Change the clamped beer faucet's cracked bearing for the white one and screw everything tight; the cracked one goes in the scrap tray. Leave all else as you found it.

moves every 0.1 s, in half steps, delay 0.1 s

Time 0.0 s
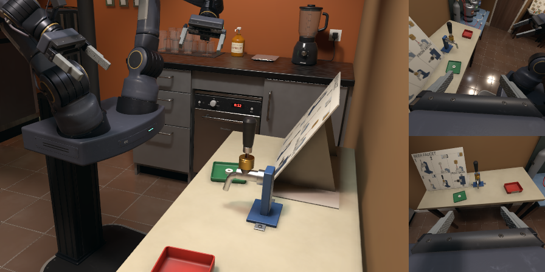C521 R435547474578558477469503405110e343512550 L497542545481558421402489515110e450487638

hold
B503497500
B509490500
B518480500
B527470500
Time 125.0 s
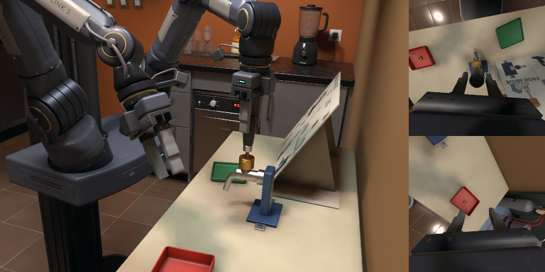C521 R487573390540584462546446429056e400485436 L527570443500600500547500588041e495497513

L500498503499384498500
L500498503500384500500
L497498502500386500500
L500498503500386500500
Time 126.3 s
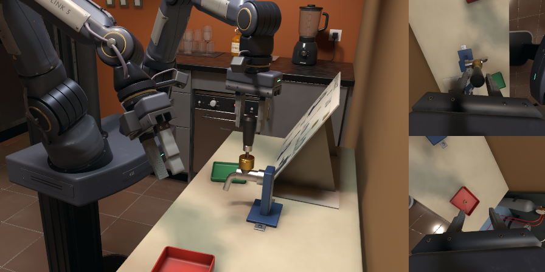C521 R487573390540584462546446429056e400485436 L527570443500600500418500557040e486496508

hold
L500500503499524498500
L500500503499568498500
L500500503500602500500
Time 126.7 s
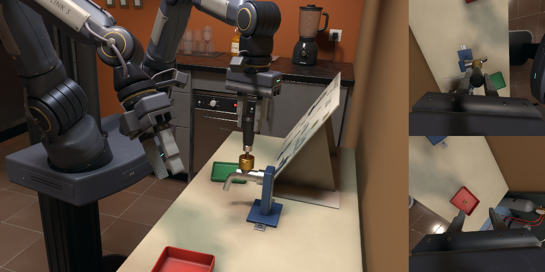C521 R487573390540584462546446429056e400485436 L527570443500600500421500562030e486496508

L500500503500614500500
L500500503500614500500
L500500503500614500500
L500500503500614500500
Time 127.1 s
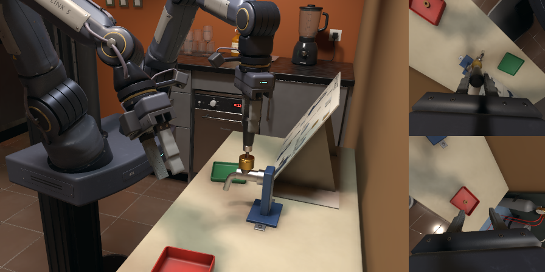C521 R487573390540584462546446429056e400485436 L527570443500600500487500599030e491496511

L500500503500618500500
L500500503501616502500
L500500503501616502500
L500500503500616500500
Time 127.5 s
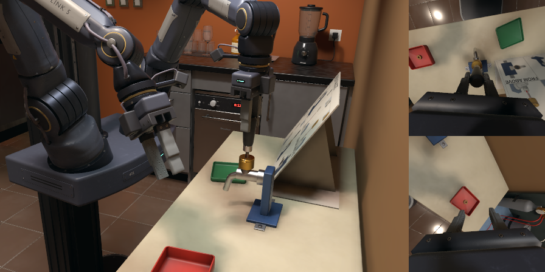C521 R487573390540584462546446429056e400485436 L527570443500600500563500577030e496497514

L500500503500614500500
L500500503500618500500
L500500503500616500500
L500500503500616500500
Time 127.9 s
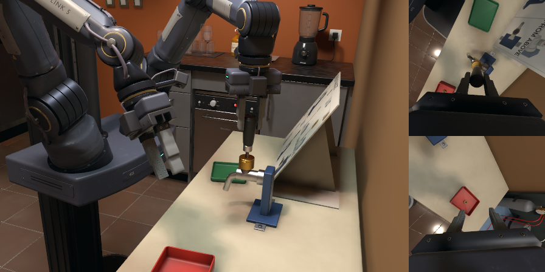C521 R487573390540584462546446429056e400485436 L527570443500600500600500506030e501499516

L500500503500614500500
L500500503500616500500
L500500503500616500500
L500500503501616502500
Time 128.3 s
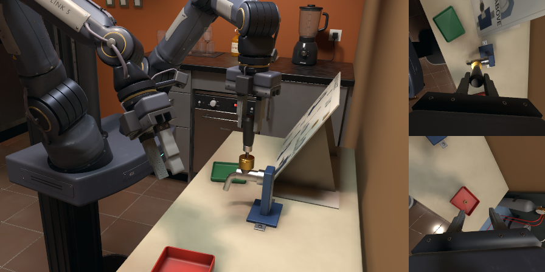C521 R487573390540584462546446429056e400485436 L527570443501600500572500430030e506501518

L500500503501614502500
L500500503501614502500
L500500503500616500500
L500500503500614500500
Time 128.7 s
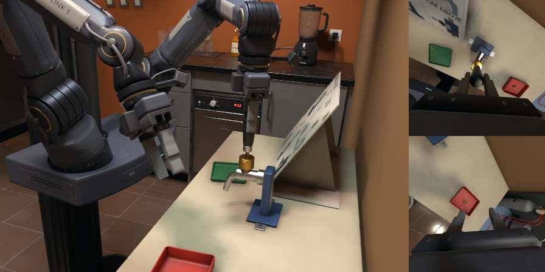C521 R487573390540584462546446429056e400485436 L527570443500600500497500400030e511504519

L500500503502616499500
L500500503502590499511e521520502
L500500503500548500500
hold
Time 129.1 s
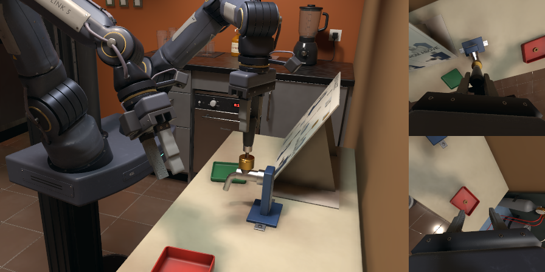C521 R487573390540584462546446429056e400485436 L527570443500600500429500430030e515507520

hold
hold
hold
hold
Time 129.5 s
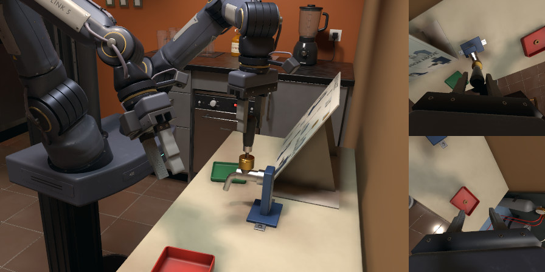C521 R487573390540584462546446429056e400485436 L527570443500600500425500434041e516508520

L500498503500454500500
L500498503500408500500
L498496501500386500500
L497498502500386500500
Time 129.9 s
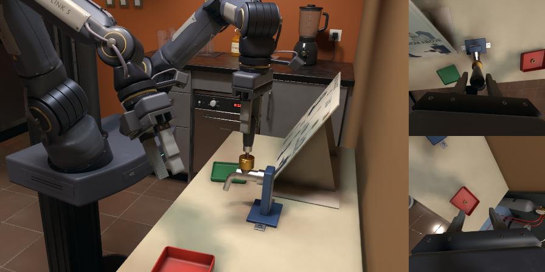C521 R487573390540584462546446429056e400485436 L527570443500600500458500409041e514507520

L500498503500386500500
L500500503500382500500
L500498503500382500500
L497498502500384500500
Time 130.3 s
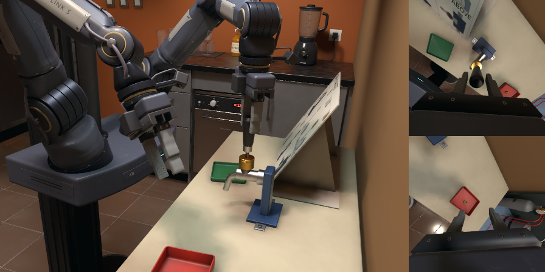C521 R487573390540584462546446429056e400485436 L527570443500600500538500408041e510503519

L497498502500386500500
L498498501500386500500
L500498503500382500500
L500498503500384500500
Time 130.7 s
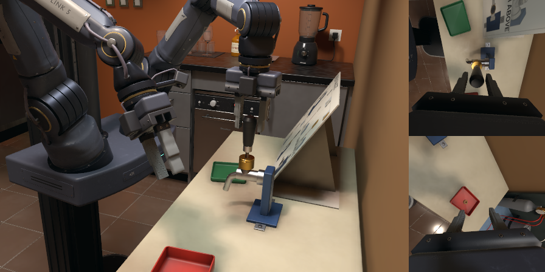C521 R487573390540584462546446429056e400485436 L527570443500600500594500465041e505501517

L500500503500386500500
L500498503500384500500
L500498503500386500500
L498498504500384500500
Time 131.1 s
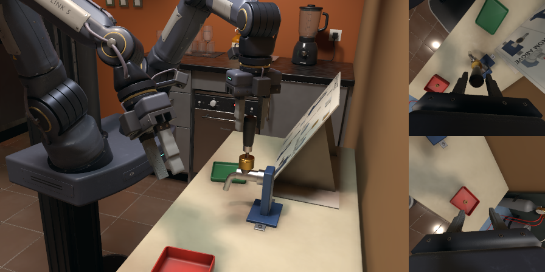C521 R487573390540584462546446429056e400485436 L527570443500600500589500546041e500499515

L500498503500386500500
L498498501500386500500
L498500501500386500500
L498500504500384500500
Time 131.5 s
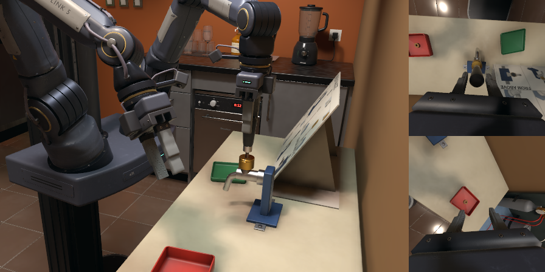C521 R487573390540584462546446429056e400485436 L527570443500600500528500596041e495497513

L498498504500384500500
L500498503500382500500
L498498501500384500500
L500500503500392500500
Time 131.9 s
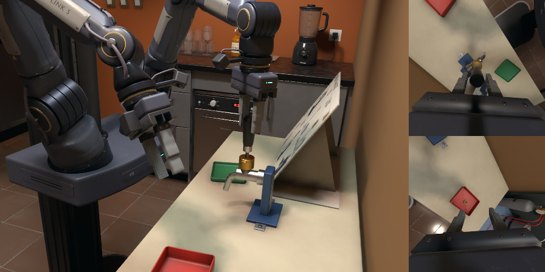C521 R487573390540584462546446429056e400485436 L527570443500600500447500585041e490496510

L500498503500430500500
hold
hold
L498500504500500497481
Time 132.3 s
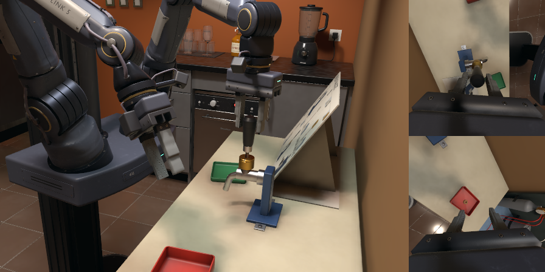C521 R487573390540584462546446429056e400485436 L527570443499600500418500557041e487496508

hold
hold
hold
hold
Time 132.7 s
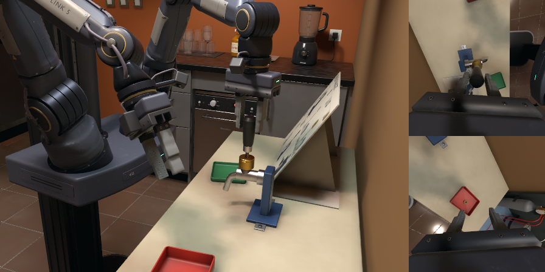C521 R487573390540584462546446429056e400485436 L527570443501600500418500557031e486496508

L500498503
L500498503498508501500
L500498503498546501500
L500498503500588500500
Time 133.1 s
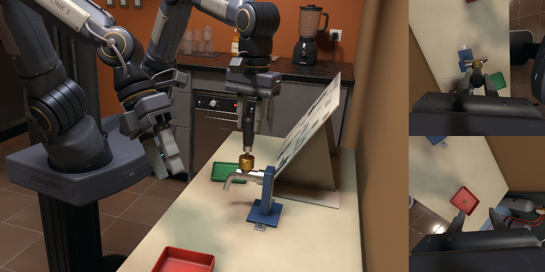C521 R487573390540584462546446429056e400485436 L527570443500600500421500561030e486496508

L500498503500610500500
L500498503500616500500
L500498503500618500500
L500498503500616500500
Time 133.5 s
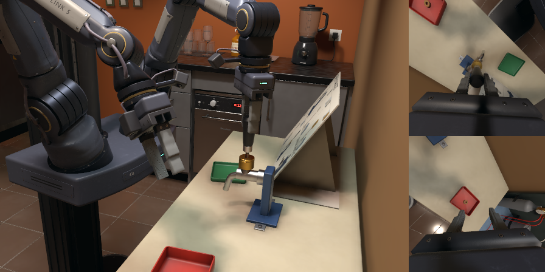C521 R487573390540584462546446429056e400485436 L527570443500600500486500599030e491496511

L500498503501616502500
L500498503501616502500
L500498503500614500500
L500498503500616500500
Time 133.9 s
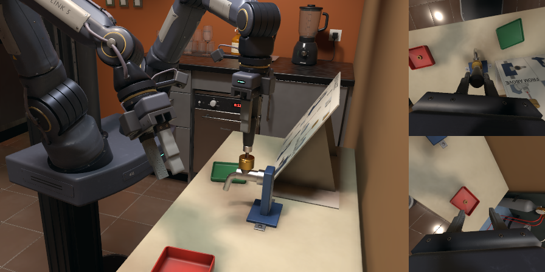C521 R487573390540584462546446429056e400485436 L527570443500600500563500577030e496497514

L500498503500616500500
L500498503500616500500
L500498503499614498500
L500498503500616500500
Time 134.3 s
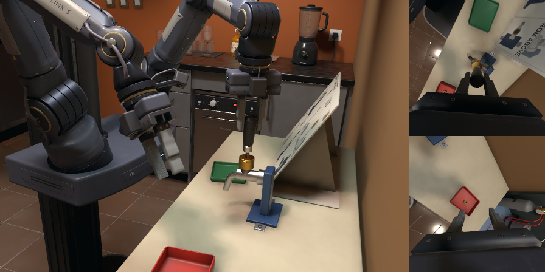C521 R487573390540584462546446429056e400485436 L527570443500600500600500506030e501499516

L500498503500616500500
L500498503500616500500
L500498503500618500500
L500498503500616500500
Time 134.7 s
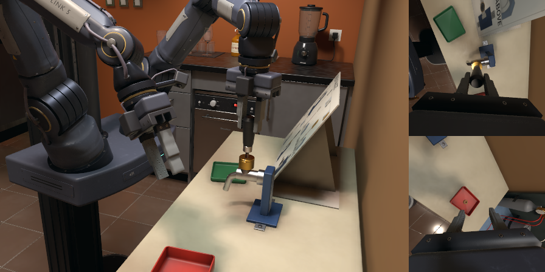C521 R487573390540584462546446429056e400485436 L527570443500600501572500431030e506501517

L500498503500618500500
L500498503498616501500
L500498503500616500500
L500498503500616500500
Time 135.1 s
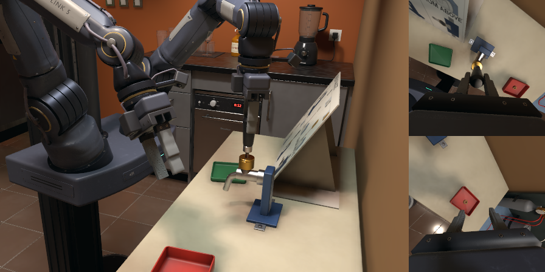C521 R487573390540584462546446429056e400485436 L527570443500600500498500400030e510504519

L500498503500616500500
L500498503500608500511
L500498503500568500500
L500498503500528500500
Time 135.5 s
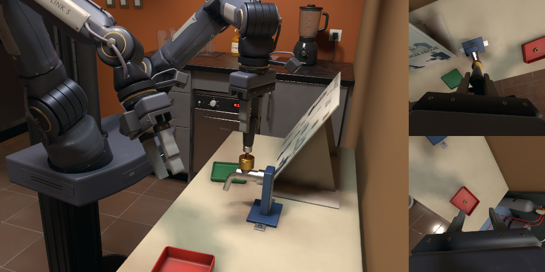C521 R487573390540584462546446429056e400485436 L527571443500600500428500430030e514507520

hold
hold
hold
L497498502500500500500
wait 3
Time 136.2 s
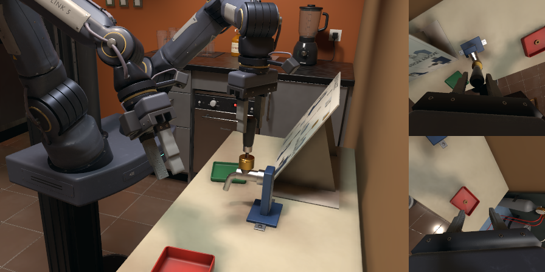C521 R487573390540584462546446429056e400485436 L527570443500600500425500434041e515507520

L500500503500454500500
L500500503500408500500
L498498501500386500500
L498498501500386500500
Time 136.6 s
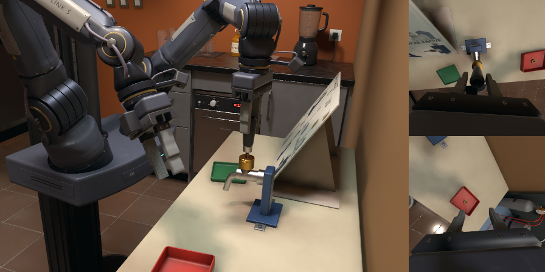C521 R487573390540584462546446429056e400485436 L527571443500600500457500410041e513506520

L498498501500382500500
L500498503500386500500
L500498503499384498500
L500498503499384498500e484490495
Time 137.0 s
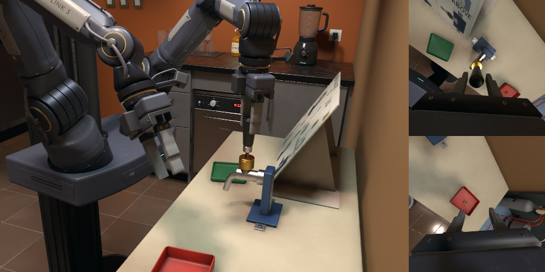C521 R487573390540584462546446429056e400485436 L527570443500600500538500408041e509503518

L498498504500386500500
L498498504500386500500
L500498503500386500500
L498498501500384500500
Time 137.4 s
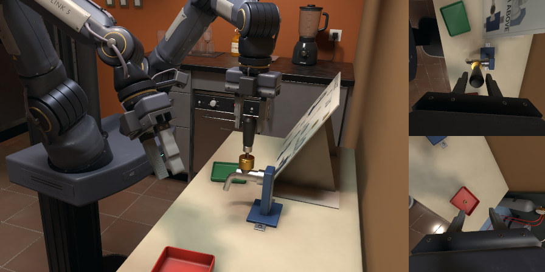C521 R488573390540584462546446429056e400485436 L527570443500600500593500464041e505501517

L498498501500382500500
L500498503500384500500
L500498503500384500500
L500498503500384500500
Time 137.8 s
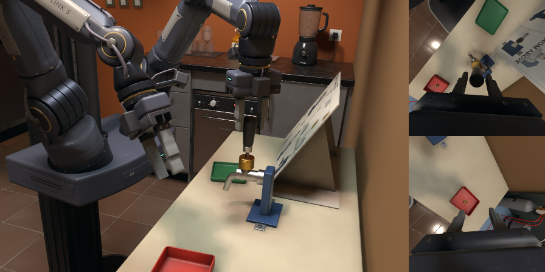C521 R487573390540584462546446429056e400485436 L527570443500600500590500545041e500499515

L498500504500382500500
L498500504499384498500
L498498501499386498500
L498498501500384500500
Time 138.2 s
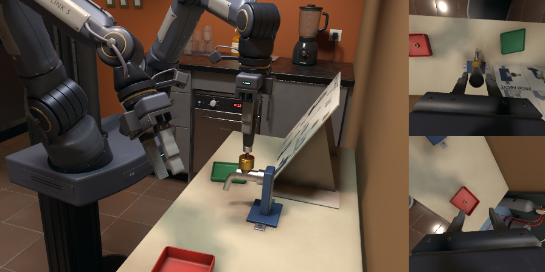C521 R487573390540584462546446429056e400485436 L527570443500600500527500596041e495497513

L500498503500384500500
L500500503500384500500
L498500504500384500500
L498500504500394500500
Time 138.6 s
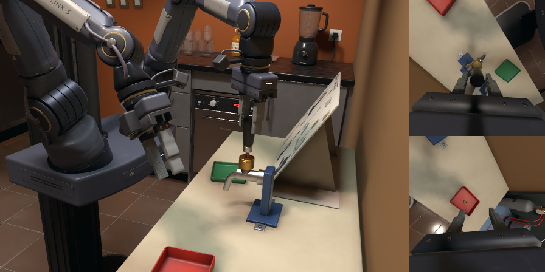C521 R487573390540584462546446429056e400485436 L527570443500600500448500585041e490496510

L500498503499430498500
hold
hold
L498498504500500500481
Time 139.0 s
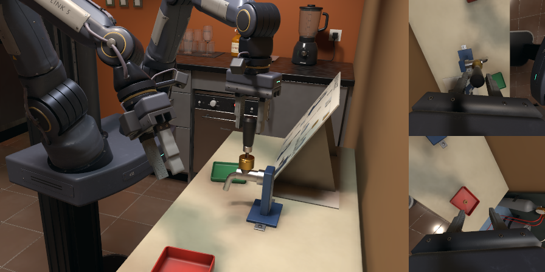C521 R487573390540584462546446429056e400485436 L527570443500600500418500557041e486496508

hold
hold
hold
hold
hold
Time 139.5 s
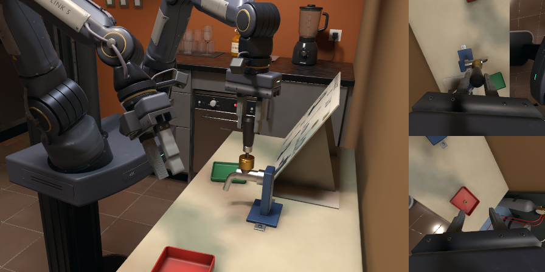C521 R487573390540584462546446429056e400485436 L527570443500600500418500557030e486496508

L500498503500508500500
L500498503500546500500
L500498503500588500490
L500498503498610501500
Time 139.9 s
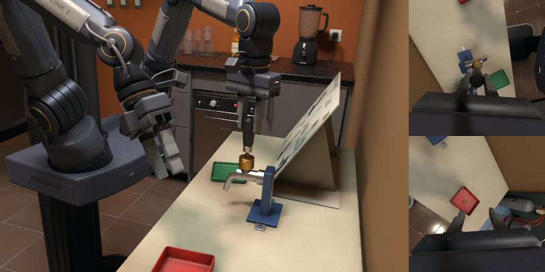C521 R487573390540584462546446429056e400485436 L527570443500600500432500573030e487496509

L500498503498616501500
L500498503500616500500
L500498503500616500500
L500498503500616500500
